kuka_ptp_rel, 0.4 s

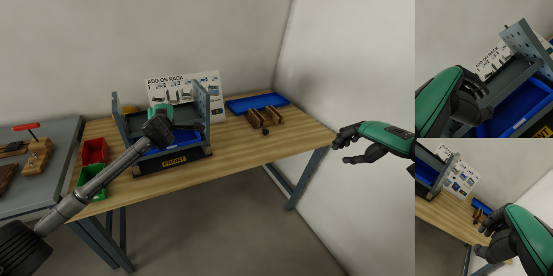R joints -13 41 32 131 63 -66 -8, 427 -340 316, 37 12 -92, 88 28 39, 22, tips 15 28 125, 21 65 126, 4 65 125, -13 65 121, -27 67 109. L joints 39 26 -44 100 -12 -68 56, 626 137 262, 52 12 -84, -84 -11 -53, 21, tips 15 -29 124, 20 -65 125, 4 -65 125, -13 -65 121, -28 -68 109. Torso joints 364. Base. Head 0 38. Camera 98 0 633, 77 0 -64, 0 -100 0

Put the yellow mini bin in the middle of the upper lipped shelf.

R: PTP_REL {A1 -0.10, A2 -0.08, A3 0.06, A4 0.10, A5 -0.02, A6 0.01, A7 -0.02}
L: PTP_REL {A1 -0.12, A2 0.93, A3 0.36, A4 2.39, A5 -0.13, A6 -5.26, A7 1.47}
